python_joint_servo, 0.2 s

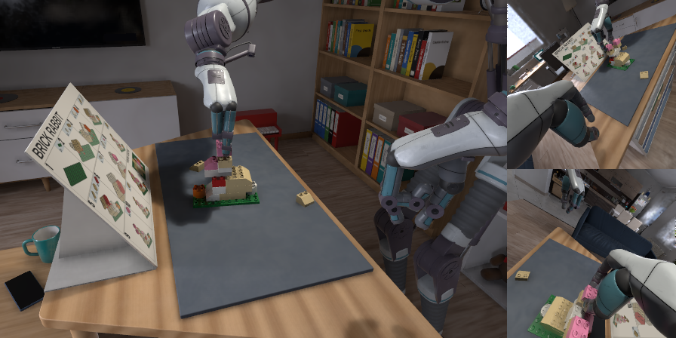R joints 105 40 -101 98 102 -40 -31, 696 -21 165, 0 4 -100, 20 98 4, 13, tips 21 35 153, 23 81 155, 9 55 79. L joints 65 89 -65 131 64 -38 17, 510 347 179, 0 0 -100, -85 53 0, 4, tips 22 -40 153, 24 -75 155, 9 -54 93. Torso joints 486. Camera 864 662 471, -29 -84 -47, -95 32 1
right.servo_j([1.829, 0.703, -1.754, 1.703, 1.781, -0.695, -0.540])
right.gripper.move(0.013)
right.move_thumb(0.021, 0.035, 0.153)
right.move_index(0.023, 0.081, 0.155)
right.move_middle(0.009, 0.055, 0.079)
left.servo_j([1.140, 1.562, -1.142, 2.279, 1.119, -0.656, 0.303])
left.gripper.move(0.004)
left.move_thumb(0.022, -0.040, 0.153)
left.move_index(0.024, -0.075, 0.155)
left.move_middle(0.009, -0.054, 0.093)
torso.move(0.486)

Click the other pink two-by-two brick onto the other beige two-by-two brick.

right.servo_j([1.820, 0.703, -1.758, 1.698, 1.768, -0.684, -0.529])
right.gripper.move(0.000)
right.move_thumb(0.023, 0.056, 0.147)
right.move_index(0.026, 0.061, 0.149)
right.move_middle(0.009, 0.056, 0.079)
left.gripper.move(0.003)
